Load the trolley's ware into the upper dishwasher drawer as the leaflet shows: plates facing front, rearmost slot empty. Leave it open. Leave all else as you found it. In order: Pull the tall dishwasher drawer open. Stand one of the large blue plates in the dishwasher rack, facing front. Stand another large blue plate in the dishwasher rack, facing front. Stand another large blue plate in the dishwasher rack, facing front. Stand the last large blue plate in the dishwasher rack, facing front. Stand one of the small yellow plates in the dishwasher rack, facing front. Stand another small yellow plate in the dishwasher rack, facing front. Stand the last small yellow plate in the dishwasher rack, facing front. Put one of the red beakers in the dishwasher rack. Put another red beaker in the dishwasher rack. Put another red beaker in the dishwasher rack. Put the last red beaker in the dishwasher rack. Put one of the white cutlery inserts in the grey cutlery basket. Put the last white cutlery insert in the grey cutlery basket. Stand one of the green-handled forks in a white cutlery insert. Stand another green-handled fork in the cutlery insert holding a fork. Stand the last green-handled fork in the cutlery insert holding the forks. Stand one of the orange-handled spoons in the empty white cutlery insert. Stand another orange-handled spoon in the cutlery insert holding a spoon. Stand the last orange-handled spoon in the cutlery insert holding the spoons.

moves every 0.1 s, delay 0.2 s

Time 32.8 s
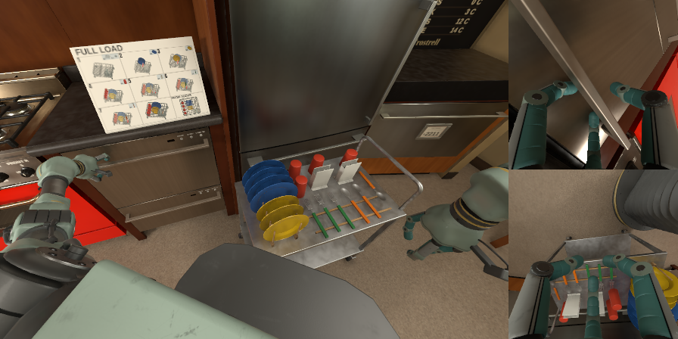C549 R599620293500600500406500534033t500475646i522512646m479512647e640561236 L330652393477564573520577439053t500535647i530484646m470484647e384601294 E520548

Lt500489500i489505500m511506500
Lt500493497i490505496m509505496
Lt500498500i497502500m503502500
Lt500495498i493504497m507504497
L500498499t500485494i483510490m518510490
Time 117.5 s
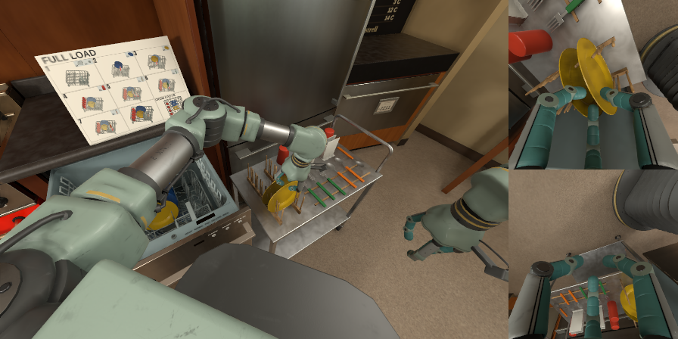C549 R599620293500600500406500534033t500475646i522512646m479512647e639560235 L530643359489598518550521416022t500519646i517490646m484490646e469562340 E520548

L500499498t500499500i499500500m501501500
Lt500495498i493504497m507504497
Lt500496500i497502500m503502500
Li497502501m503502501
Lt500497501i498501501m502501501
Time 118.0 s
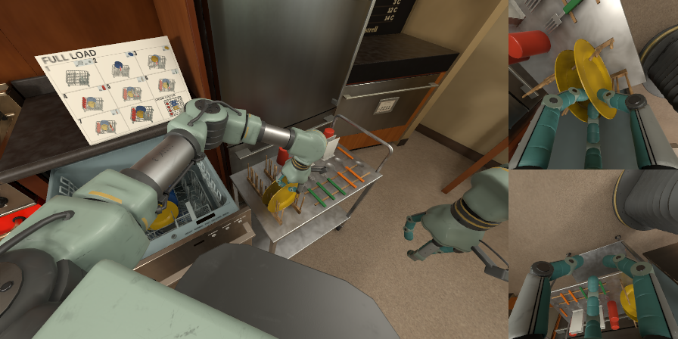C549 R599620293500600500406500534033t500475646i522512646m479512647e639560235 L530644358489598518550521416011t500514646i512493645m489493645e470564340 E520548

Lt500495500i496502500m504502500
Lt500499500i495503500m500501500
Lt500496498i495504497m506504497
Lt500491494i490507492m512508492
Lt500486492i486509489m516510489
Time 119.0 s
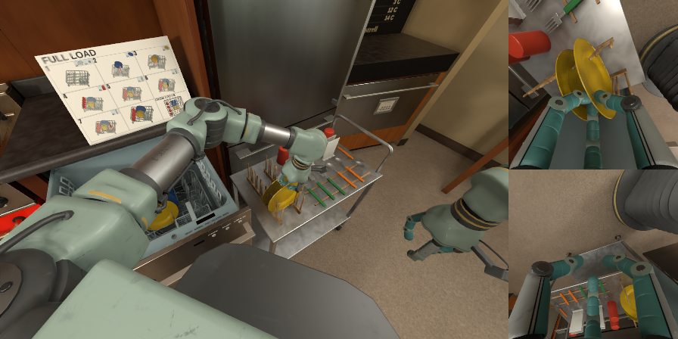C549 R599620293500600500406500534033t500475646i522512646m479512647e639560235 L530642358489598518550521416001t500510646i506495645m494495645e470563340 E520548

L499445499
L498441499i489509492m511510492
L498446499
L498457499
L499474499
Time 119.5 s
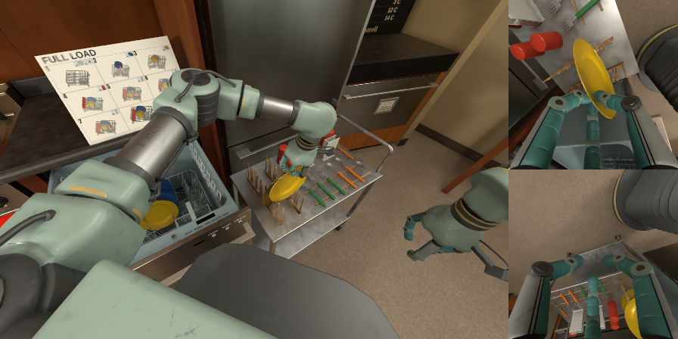C549 R599620293500600500406500534033t500475646i522512646m479512647e639560235 L530621358490598518550521416001t500510646i506495645m494496645e468549341 E520548

Li490510493
hold
hold
Li490510492m510511492
L497496498
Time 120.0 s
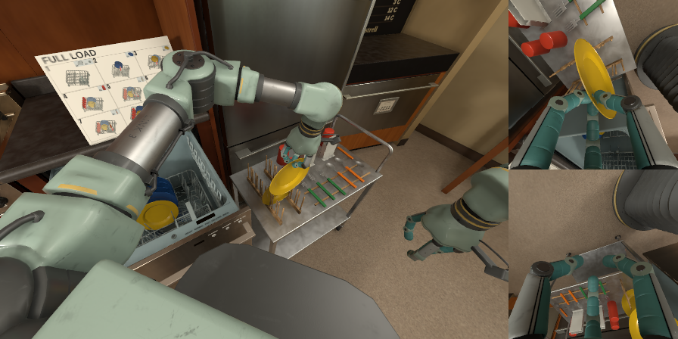C549 R599620293500600500406500534033t500475646i522512646m479512647e639560235 L530613358490598518550521416001t500510646i506496645m494496645e467541340 E520548

L489486494e491494501
L480473489e480484501
L470461483499500499500
L463455480
L457455480499499500500
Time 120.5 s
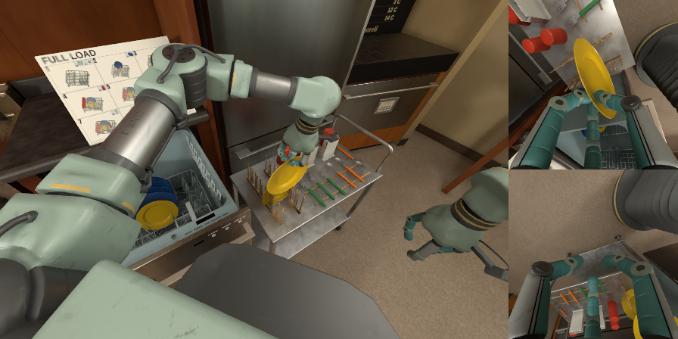C549 R599620293500600500406500534033t500475646i522512646m479512647e639560235 L526607356490598518550521416001t500510646i506496645m494496645e464538340 E520548

L452459482t500486492i491510493m509511493
L446468485
L441476488501499501500e445484491
L437485492e442493490
L435491494502500502500e441501489
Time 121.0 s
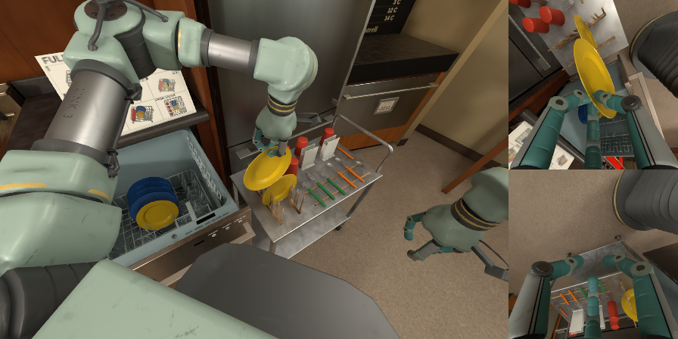C549 R599620293500600500406499534033t500475646i522512646m479512647e639560235 L506590348490598518550520416001t500510646i506496645m494496645e445523338 E520548

L435495496502500502500
L435497496502500502500
L435498496502500502500i492511493
L435500496502500502500
L436504497502500502500
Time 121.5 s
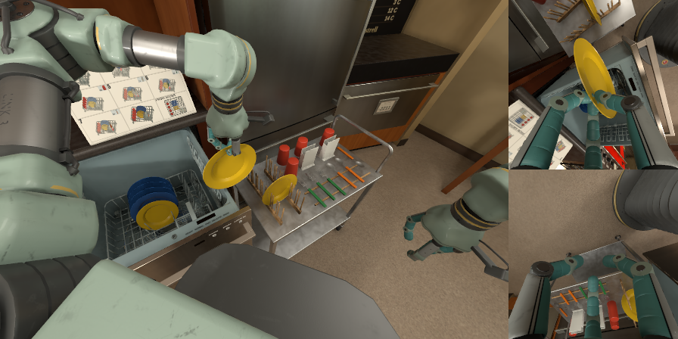C549 R599620293500600500406500534033t500475646i522512646m479512647e640561235 L478587346488597521550524417001t500510646i506496645m494496645e418522332 E520548

L437508498
L438514498501500501500
L439518499501500501500t500485492i492510494m508511494
L441524499
L443527499501499501500
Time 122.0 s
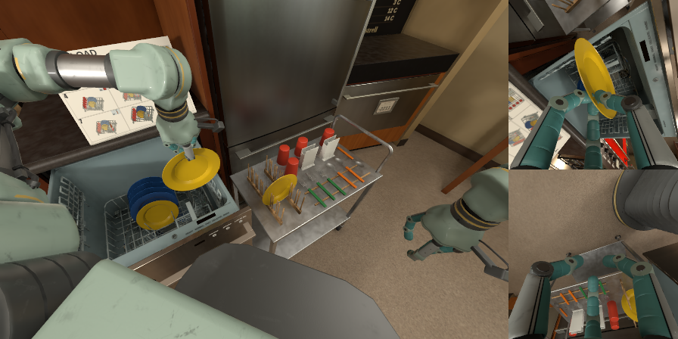C549 R599620293500600500406500534033t500475646i522512646m479512647e640561235 L450591346487596523550527417001t500511646i507497645m494496645e391530319 E520548

L444530499
L445532500
L446533501
L447533500i493511493m507511493
L448534500
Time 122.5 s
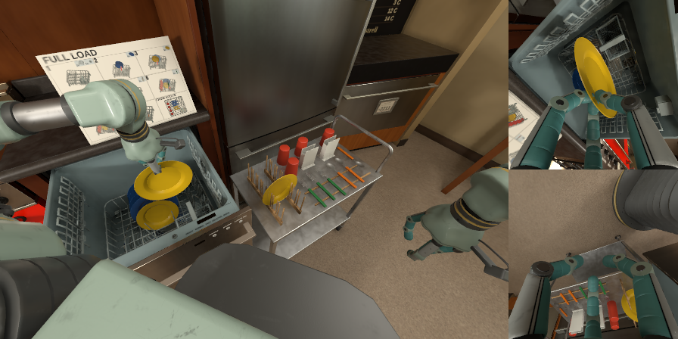C549 R599620293500600500406500534033t500475646i522512646m479512647e640561235 L424605346486596524550528418001t500511647i507497645m494497646e372547300 E520548

L450536500
L456540500
L463544499
L473547499
L482549500t500484491i494510494m506511494
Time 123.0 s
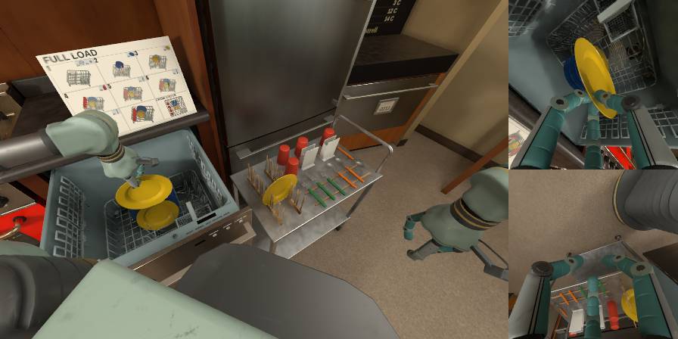C549 R599620293500600500406500534033t500475646i522512646m479512647e640561235 L402622347486596524550528418001t500511647i507497645m494497646e363556283 E520548

L490550500
L496550499
L499551498
L500551498
L500551500499501499500
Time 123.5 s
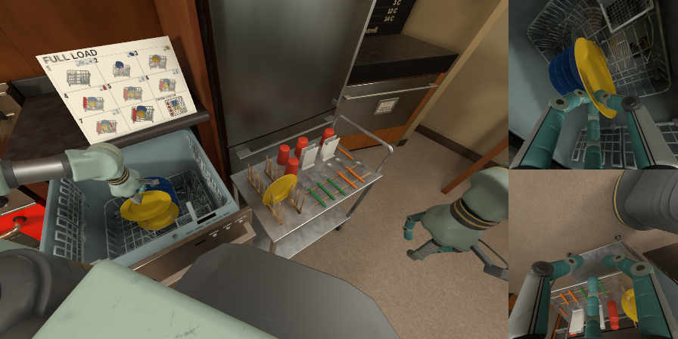C549 R599620293500600500406500534033t500475646i522512646m479512647e640561235 L395645347486596524550528418001t500511647i507497645m494497646e364556283 E520548

L500550501497500498500e518512532
L499548503495500497500e518517530
L498544504494500496500
L498533503
L499523502498500498500
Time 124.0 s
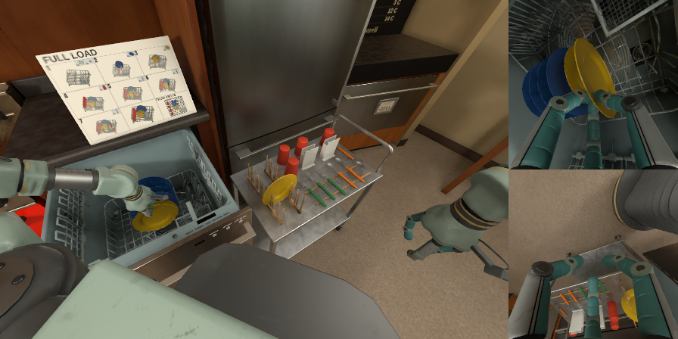C549 R599620293500600500406500534033t500475646i522512646m479512647e640561235 L395669348488597520550523417001t500511647i507497645m494497646e370560297 E520548

L500515499
L500511499
L500506499500500500500
hold
L501498499
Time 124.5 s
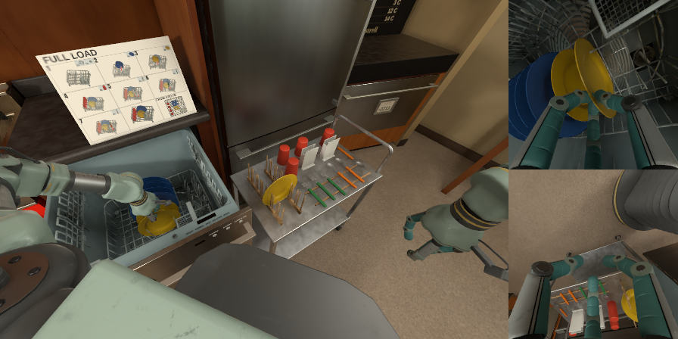C549 R599620293500600500406500534033t500475646i522512646m479512647e640561235 L394679349491598517551519416001t500511647i507497645m494497646e375565303 E520548

hold
hold
L500498499
hold
L501498499t500483490
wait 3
Lt500487493i495506496m505507496
Lt500496498i499503499m501503499
Lt500501500i501500500m499500500
Lt500502500i502499500m498499500
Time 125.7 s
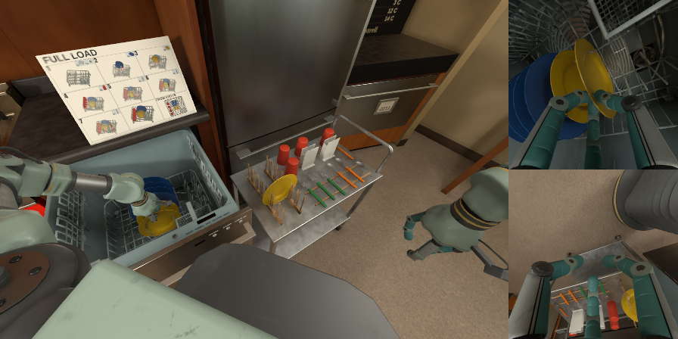C549 R599620293500600500406500534033t500475646i522512646m479512647e640561235 L395680349491598516551519416001t500511647i507497645m494497646e375566303 E520548

Lt500503500i503499500m497499500
Lt500503500i504498500m496498500
Lt500507499i508495500m491495500
Lt500505500i507495501
L501499499m494496501
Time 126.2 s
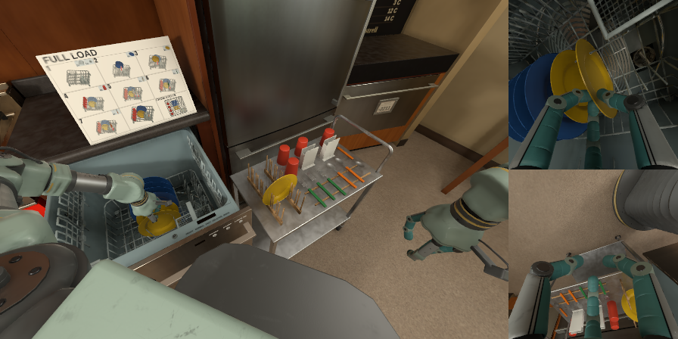C549 R599620293500600500406500534033t500475646i522512646m479512647e640561235 L395680349491598516551519416008t500515647i510495646m491495646e375566304 E520548

Li503498501m497498501
L501497499
L500484499
L500469499
L500454498
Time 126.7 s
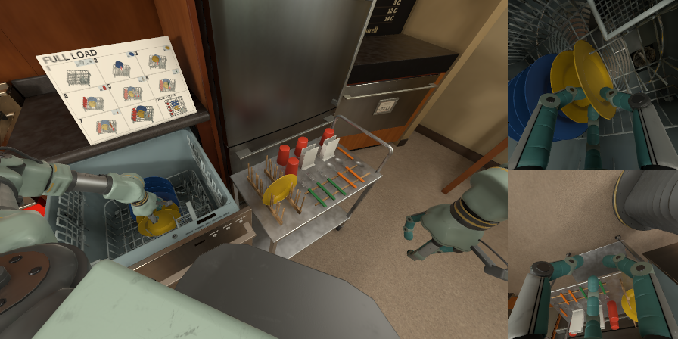C549 R599620293500600500406500534033t500475646i522512646m479512647e640561235 L395680349491598516551519416023t500520647i517490647m483490647e375566304 E520548

L501445497
L502439497
L503436496
L505434496
L509435497t500503500i503498500m497498500
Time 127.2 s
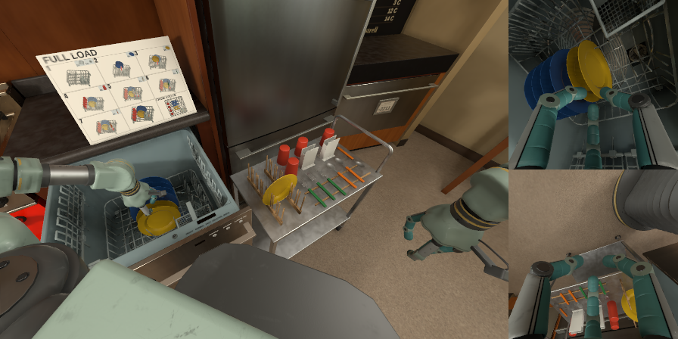C549 R599620293500600500406500534033t500475646i522512646m479512647e640561235 L395661348491598517551519416024t500520647i517490647m483490647e368559294 E520548

L519438500t500506500i506497500m494497500
L531445503i505497500m495497500
L544456506
L554468509
L561479511e524497549
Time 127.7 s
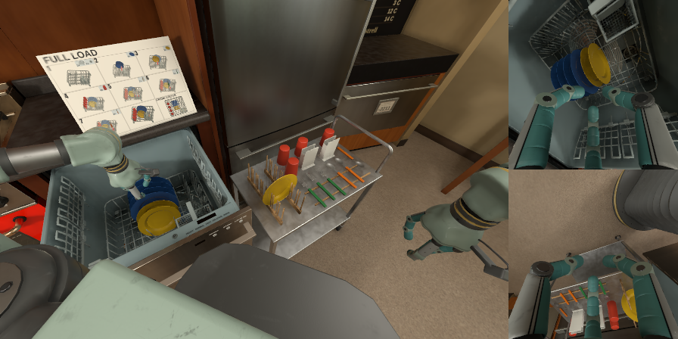C549 R599620293500600500406500534033t500475646i522512646m479512647e640561236 L401633348491598517551519416033t500525647i521488647m479488647e364554286 E520548

Re500500501 L564487511e531495553
L564491511501501501500
L564492511
L564491511
L565491511
